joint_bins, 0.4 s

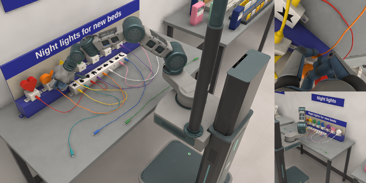R joints 19 -67 44 75 3 27 -49, 640 406 113, 41 40 -82, -18 92 36, 3, tips 0 -21 156, -16 0 129, 0 1 145, 22 0 96. Torso joints 576. Base. Camera -392 923 1056, 49 -56 -67, -75 -66 0

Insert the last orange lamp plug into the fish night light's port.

128 127 128 129 128 128 128 11 128 103 132 128 128 128 128 129 129 128 128 128 128 128 128 128
